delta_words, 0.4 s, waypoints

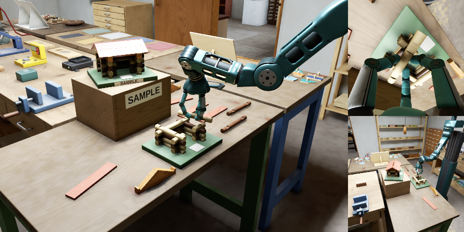R 81 532 1098, -5 100 -8, -50 -9 -86, 24, tips 0 -23 153, 16 9 152, -17 10 151. Base. Camera 648, 0 44 90, 100 -1 0

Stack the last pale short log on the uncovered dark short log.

R left 16 down 10 away 13 tipnear 1 cw 12 tipleft 1 close 15t500508497i499497499m501497499 B500500500
